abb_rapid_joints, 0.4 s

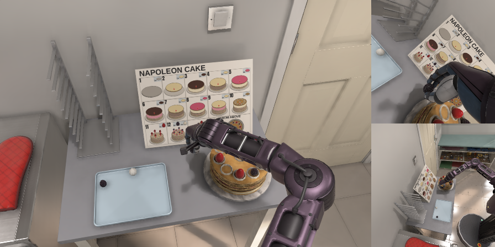R joints 106 35 -115 91 78 -43 43, 597 -89 957, 0 0 -100, 93 38 0, 17, tips 11 23 105, 21 53 106, 5 52 105, -8 34 51, -18 34 46. Torso joints 629. Base. Camera 43 -89 1721, 65 3 -76, 3 -100 -1
MoveAbsJ [105.8,34.8,-115.4,90.9,78.1,-43.4,42.8], vmax, fine, tool0;
g_MoveTo 17.0;
Set_thumb [11.5,22.8,104.9];
Set_index [20.9,52.6,106.2];
Set_middle [4.8,52.3,105.1];
Set_ring [-8.2,34.1,51.2];
Set_little [-18.1,33.9,46.1];
Set_torso [629.1];
Set_base [0.0,0.0,0.0];

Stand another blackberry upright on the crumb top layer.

MoveAbsJ [102.9,40.8,-112.9,78.0,95.0,-42.0,12.4], vmax, fine, tool0;
g_MoveTo 2.2;
Set_thumb [12.5,29.0,103.8];
Set_index [18.9,47.6,104.2];
Set_middle [4.8,50.6,104.5];
Set_ring [-8.2,35.1,51.2];
Set_little [-17.9,33.9,46.0];
Set_base [-0.1,0.1,0.0];
